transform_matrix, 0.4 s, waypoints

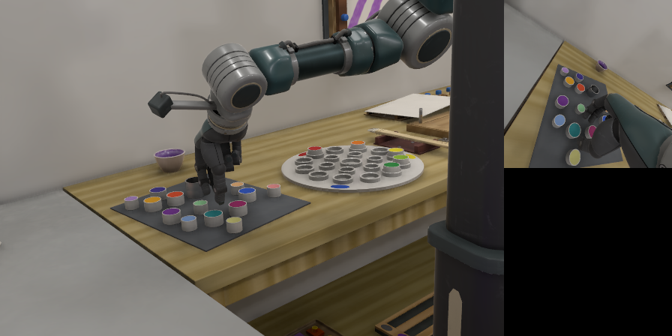R 340 160 59, 0 0 -100, 100 -9 0, 33, tips 15 23 124, 24 71 125, 6 71 126, -10 40 66, -21 39 60. Base. Camera -470 439 372, 87 -37 -31, -41 -91 -7
matrix: 0.087 0.996 0.004 0.340 0.996 -0.087 0.003 0.160 0.004 0.004 -1.000 0.059; gripper: 0.033; thumb: 0.015 0.023 0.124; index: 0.024 0.071 0.125; middle: 0.006 0.071 0.126; ring: -0.010 0.040 0.066; little: -0.021 0.039 0.060
base: 0.000 0.000 0.000

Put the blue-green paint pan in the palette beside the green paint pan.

matrix: 0.087 0.996 0.003 0.339 0.996 -0.087 0.012 0.168 0.012 0.002 -1.000 0.046; thumb: 0.016 0.023 0.125
